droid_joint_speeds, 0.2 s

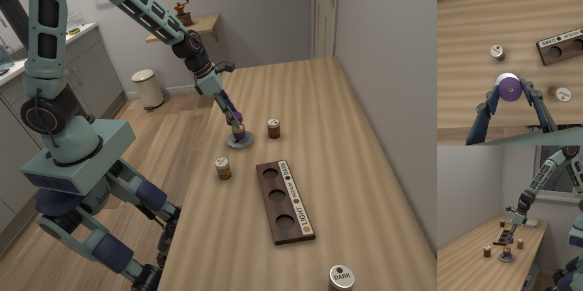R joints -22 26 24 121 -47 23 62, 416 309 135, 30 12 -94, 36 -93 0, 54. Torso joints 318. Base. Camera 726 -415 630, -38 69 -61, 92 33 -20

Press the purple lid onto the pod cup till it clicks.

[-0.35, 0.19, -0.17, -0.16, -0.15, 0.00, 0.38, 0.69, 0.000, 0.000, 0.000, 0.00]
